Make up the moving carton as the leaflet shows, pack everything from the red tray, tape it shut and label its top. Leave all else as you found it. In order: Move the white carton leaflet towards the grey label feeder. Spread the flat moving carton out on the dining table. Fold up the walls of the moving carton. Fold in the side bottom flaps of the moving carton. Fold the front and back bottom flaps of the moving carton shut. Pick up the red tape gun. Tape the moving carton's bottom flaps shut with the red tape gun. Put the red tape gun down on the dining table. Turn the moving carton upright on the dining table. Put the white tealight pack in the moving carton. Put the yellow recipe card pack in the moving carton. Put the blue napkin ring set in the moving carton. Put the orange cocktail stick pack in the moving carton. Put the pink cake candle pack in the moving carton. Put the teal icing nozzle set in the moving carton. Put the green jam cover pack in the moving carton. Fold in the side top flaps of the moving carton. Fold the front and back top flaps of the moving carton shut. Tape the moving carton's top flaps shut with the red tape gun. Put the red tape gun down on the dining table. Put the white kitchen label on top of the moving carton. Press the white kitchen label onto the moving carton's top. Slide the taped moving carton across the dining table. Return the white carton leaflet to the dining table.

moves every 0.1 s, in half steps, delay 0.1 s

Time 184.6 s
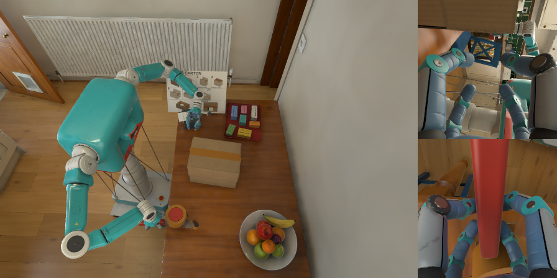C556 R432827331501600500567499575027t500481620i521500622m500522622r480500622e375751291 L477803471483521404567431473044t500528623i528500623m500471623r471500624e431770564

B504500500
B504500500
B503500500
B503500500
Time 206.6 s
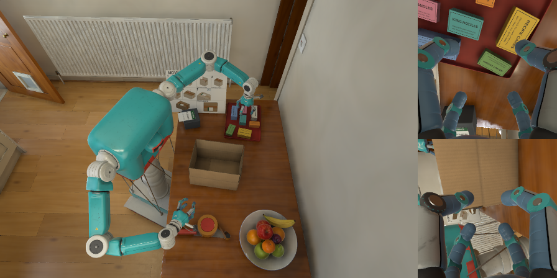C556 R476809350541534584426566510044t500471624i529500623m500528623r471500624e382789299 L560801504500600500582500443081t500547623i547500623m500453623r454500623e501739544

L518500524498494491500 B500500500
L539504546496488482500
L544502558498486479500
L549504557498486479500
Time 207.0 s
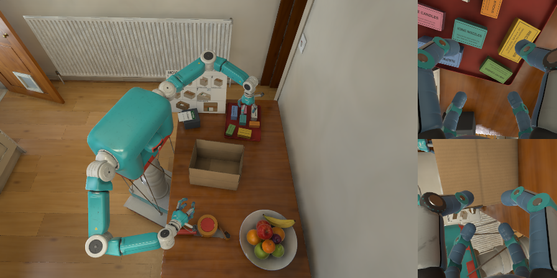C556 R475809350542534584426566510044t500471624i529500623m500528623r471500624e382789300 L565801511508600499585493448081t500547623i547500623m500453623r454500623e499739547

L547506554498486479500
L544504558498486479500
L544504558498486479500
R499498502 L543504549497488481500
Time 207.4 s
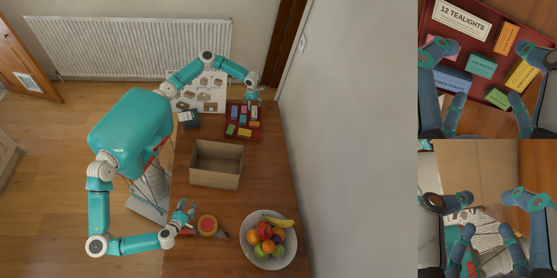C556 R476809350542534584426566510044t500471624i529500623m500528623r471500624e382789299 L576803521522598499587480456081t500547623i547500623m500453623r454500623e498740548

L527502530497492489500
L508498510499496496500
hold
hold
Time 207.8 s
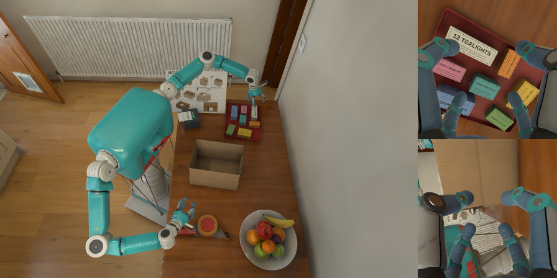C556 R476809350542534584426566510044t500471624i529500623m500528623r471500624e382789299 L582804528531595499588471462081t500547623i547500623m500453623r454500623e497741549

L503508505501524504500
L506518510504546509500
L505522512506554510500
L506520510506556508500
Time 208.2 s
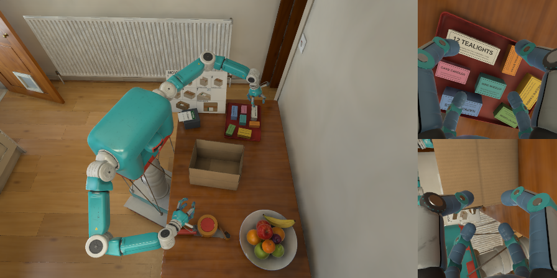C556 R476809350542534584426566510044t500471624i529500623m500528623r471500624e382789299 L583806529527596496581475447081t500547623i547500623m500453623r454500623e499743548

L506520510506556508500
L506520510508556508500
L506520510511556507500
L504520507511556505500
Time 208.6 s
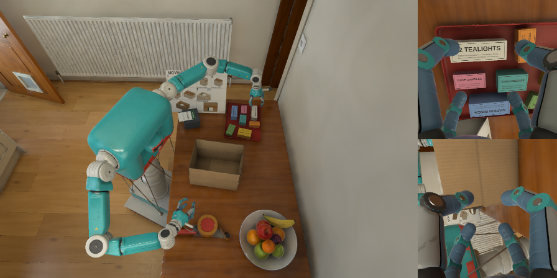C556 R476809350542534584426566510044t500471624i529500623m500528623r471500624e382789299 L584812532516598492549485414081t500547623i547500623m500453623r454500623e505749542

L503522503510554503500
L502522501510554501500
R498496499 L502522501512556501500
L501522502512556501500
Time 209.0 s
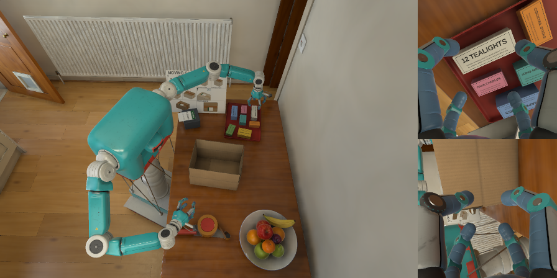C556 R476809350541534584426566510044t500471624i529500623m500528623r471500624e382789299 L584817532510599495511494401081t500547623i547500623m500453623r454500623e508753537

L502524501513554499500
L499524502513554497500
L498520501511554497500
L498518501511554497500
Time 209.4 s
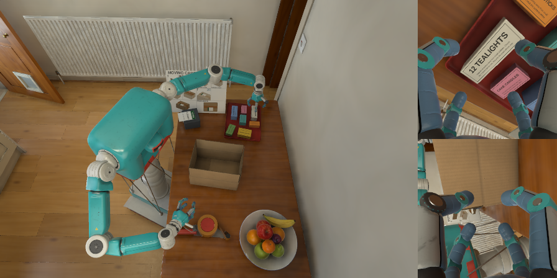C556 R476809350541534584426566510044t500471624i529500623m500528623r471500624e382789299 L585822533509600500474502403081t500547623i547500623m500453623r454500623e509756535

L499516502510554494500
L498516499510554494500e491496510
L498514501508552492500
L498514499506546491500
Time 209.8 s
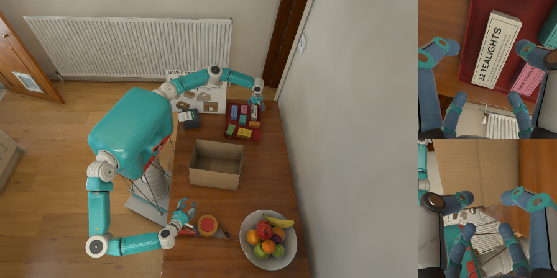C556 R476809350541534584426566510044t500471624i529500623m500528623r471500624e382789299 L585826533512599504438511422081t500547623i547500623m500453623r454500623e508756537

L498514501504528495500
L498514501
L500508500
hold
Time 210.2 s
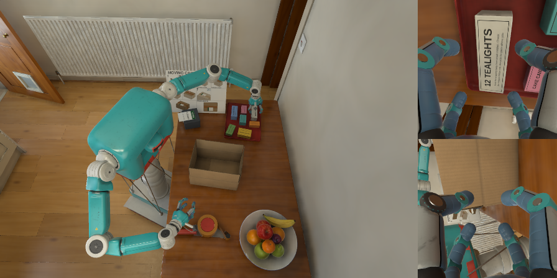C556 R476809350541534584426566510044t500471624i529500623m500528623r471500624e382789299 L585830533517598504423516439081t500547623i547500623m500453623r454500623e507757538

hold
hold
hold
L496504514503500497500
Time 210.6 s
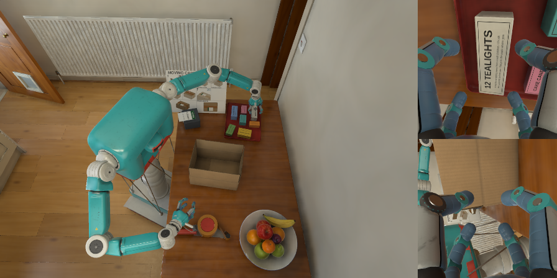C556 R476809350541534584426566510044t500471624i529500623m500528623r471500624e382789299 L585830533517599504423516438081t500547623i547500623m500453623r454500623e507757538

L497514526504500493500
L497526520
L498534506
L500532500
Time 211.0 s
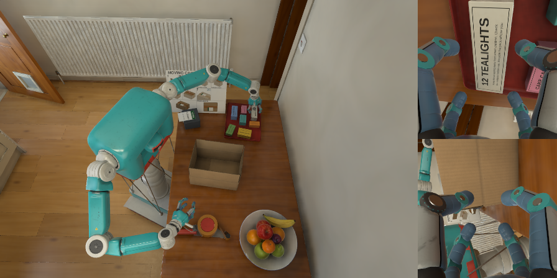C556 R476809350541534584426566510044t500471624i529500623m500528623r471500624e382789299 L585835537520598505423519439081t500547623i547500623m500453623r454500623e506760539

L500526500t500496500i496500500m500504500r504500500
L498522501t500488500i488500500m500512500r512500500
L498518501t500488500i488500500r512500500
L498510499t500490500i489500500m500511500r511500500
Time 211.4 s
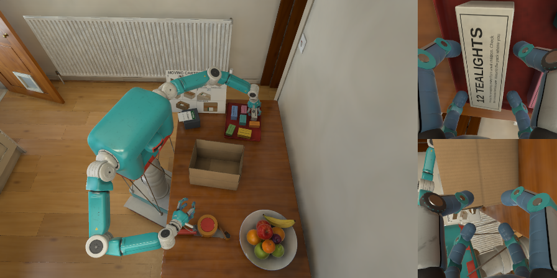C556 R476809350541534584426566510044t500471624i529500623m500528623r471500624e382789299 L585841537520598506423519439067t500539623i540500623m500459624r460500623e507763538

Lt500492498i488500497m500513497r512500497
Lt500480493i470500489m500531488r529500489
Lt500469485i456500475m500544475r542500476
Lt500470485r541500476
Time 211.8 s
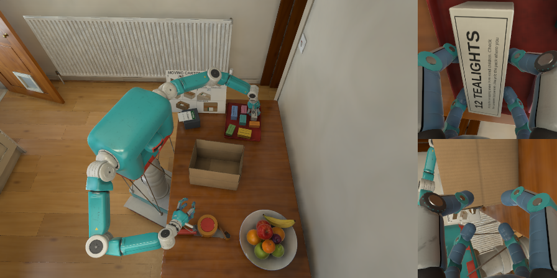C556 R476809350541534584426566510044t500471624i529500623m500528623r471500624e382789299 L585842537520598505423519439055t500534622i534500623m500465623r466500622e507763538

Lt500472487i461500479m500539479r540500478
L500490500t500475489i464500482m500537482r537500480
L500452500m500536482r537500481
L499410498t500476489i465500483m500535483r536500481
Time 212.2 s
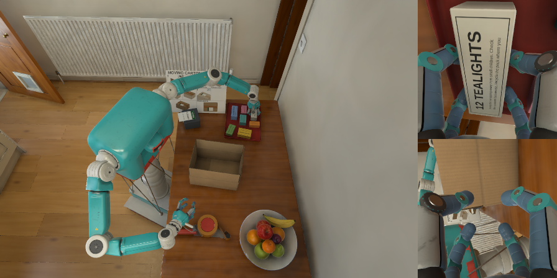C556 R476809350541534584426566510044t500471624i529500623m500528623r471500624e382789299 L584842536519598506423519439054t500533622i534500622m500466622r466500622e507763538

L485394479500492500500t500476490r536500482
L471406455500482500500
L458428435500474500500m500535484
L449446422500468500500i466500484
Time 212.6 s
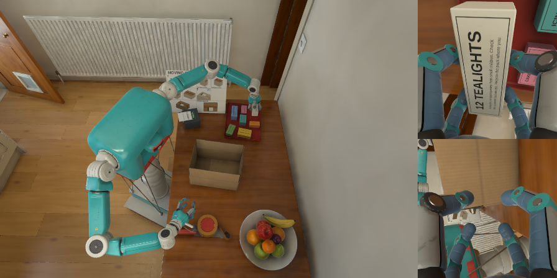C556 R476809350541534584426566510044t500471624i529500623m500528623r471500624e382789299 L581821530520598507429519432054t500533622i534500622m500466622r466500622e502748545

L446454417499466502500
L446456415499466502500m500534484
L446458415500466500500
L446456415500466500500
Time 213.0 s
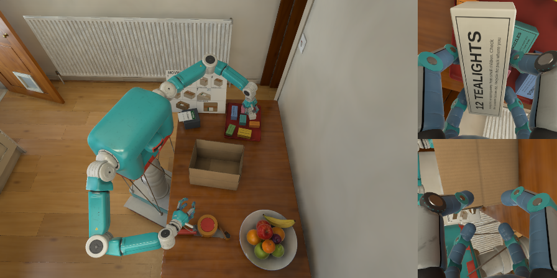C556 R476809350541534584426566510044t500471624i529500623m500528623r471500624e382789299 L569812511517598512448519417054t500533622i534500622m500466622r466500622e502743544

L446456417499466502500
L446458415499466502500e521486470
L446458415500466500500
L446456415500464500500
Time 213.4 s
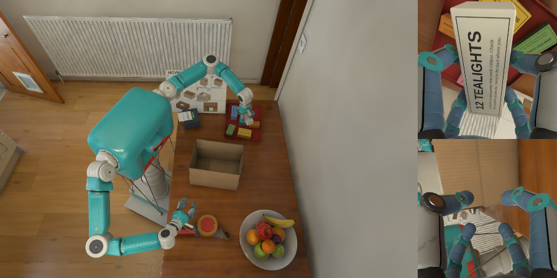C556 R476809350541534584426566510044t500471624i529500623m500528623r471500624e382789299 L558803493514598516471519406054t500533622i534500622m500466622r466500622e506741539

L446456417499464502500
L446458417499466502500
L446458415500466500500
L445458414502466501500
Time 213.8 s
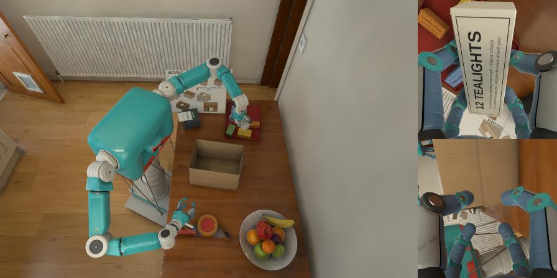C556 R476809350541534584426566510044t500471624i529500623m500528623r471500624e382789299 L547795476509598518493519402054t500533622i534500622m500466622r466500622e510740531

L440464417502466501500
L434470422500466500500
L424478428500466500500e516486440
L419486432500466500500
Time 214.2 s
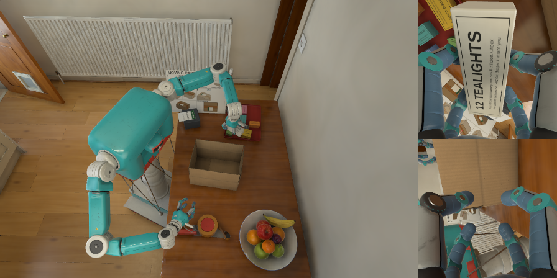C556 R476809350541534584426566510044t500471624i529500623m500528623r471500624e382789299 L534788458504598520518519404054t500533622i534500622m500466622r466500622e516738517

L416492434500466500500
L414494435500464500500
L413494437500464500500
L415494440500468500500
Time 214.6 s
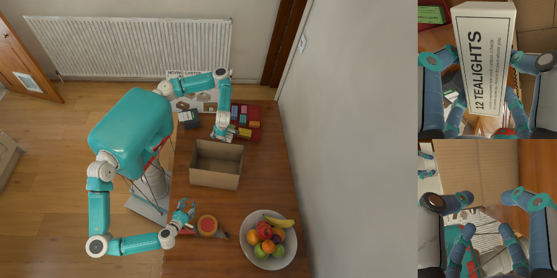C556 R476809350541534584426566510044t500471624i529500623m500528623r471500624e382789299 L514787441498598521546519413054t500533622i534500622m500466622r466500622e519736500

L422494444500476500500i466501484m499534485r535501482
L436494454500484500500
L463496475i466501484m499534485r535501482
L487496494i466501484m499534484r536501481
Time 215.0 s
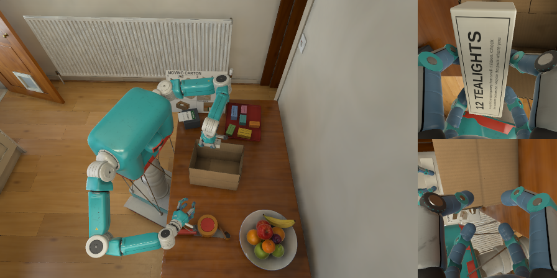C556 R476809350541534584426566510044t500471624i529500623m500528623r471500624e382789299 L499786429495598520559519421054t500533622i534500622m500466622r466500622e519736488

Li466501484m499534484r536501481
L500496500i466501484m499534484r536501481
L501504498i466501484m499534484r536501481
L506540491i466501484m499534484r536501481
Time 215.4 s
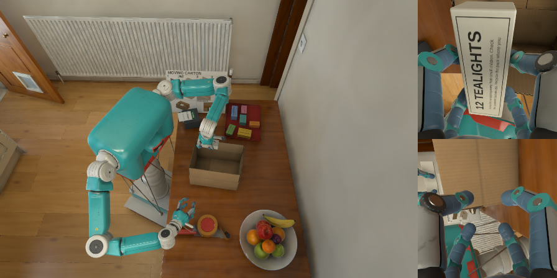C556 R476809350541534584426566510044t500471624i529500623m500528623r471500624e382789299 L498786429495598520559519421054t500533622i534500622m500466622r466500622e519736488

L512580487i466501484m498534485r536501481
L509602490i466501484m498534485r536501481
L501606496i466501484m498534485r536501481
L498606501498500499500i466501484m498534485r536501481
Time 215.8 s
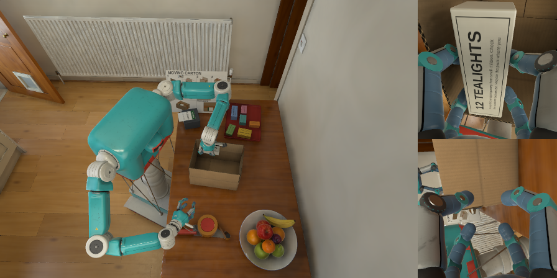C556 R477809350541534584426566510044t500471624i529500623m500528623r471500624e382789299 L500802427495598521559520421054t500533622i534500622m500466622r466500622e520744486

L498606501i466501484m498534485r536501481
L498604499i466501484m498534485r536501481
L498596499i466502484m498534485r536501481
L498574501i466502484m498534485r536501481
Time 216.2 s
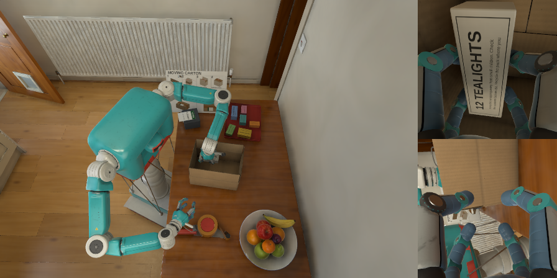C556 R476809350541534584426566510044t500471624i529500623m500528623r471500624e382789299 L500826427495598520559519421054t500533622i534500622m500466622r466500622e520758485

L498552501i466502484m498534485r536502481
L498536499i466502484m498534485r536502481
L498526499t500482494i473501490m498527491r528501488
L499514502t500494498i490500498m499510498r510501497
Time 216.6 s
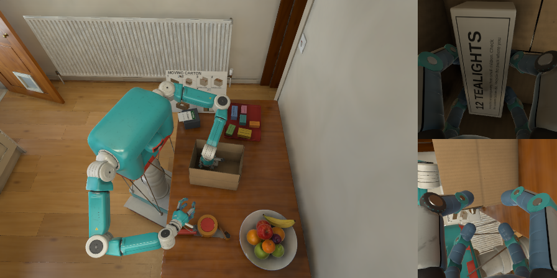C556 R476809350541534584426566510044t500471624i529500623m500528623r471500624e382789299 L500840427495598520559519421054t500533622i534500622m500466622r466500622e518767483

Lt500501500i501500500m500499500r499500500
Lt500502500i502500500m500499500r498500500
Lt500502500i502500500m500498500r497500500
Lt500503500i503500500m500497500r496500500
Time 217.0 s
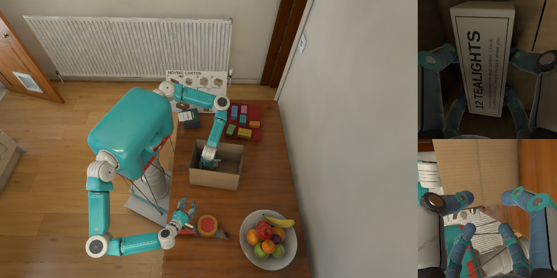C556 R476809350541534584426566510044t500471624i529500623m500528623r471500624e382789299 L500842427495598520559519421059t500536622i536500623m500463623r465500623e518768484

Lt500506500i506500500m500494500r493500500
Lt500507500i506500500m500494500r493500500
Lt500504500i504500500m500496500r496500500
L498498499t500501500i501500500m500499500r499500500
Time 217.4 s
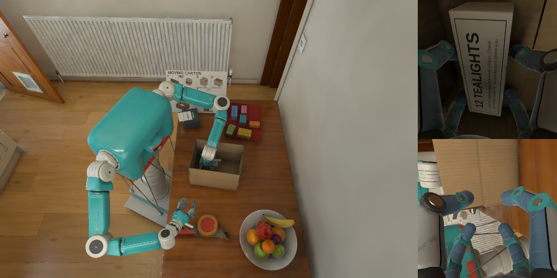C556 R476809350541534584426566510044t500471624i529500623m500528623r471500624e382789299 L500842427495598520559519421071t500542622i542500623m500458623r458500623e518768484

Lt500500501
hold
hold
L499440502e507460504
L499384502
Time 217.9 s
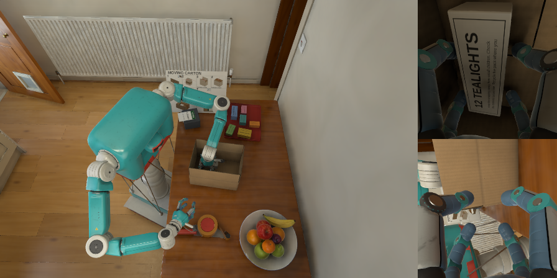C556 R477809350541534584426566510044t500471624i529500623m500528623r471500624e382789299 L500837427495598520558519421072t500543623i542500623m500457623r457500623e519765484

L499362502
L498364501
L500364500
L505370505t500504500i504500500m500496500r496500500
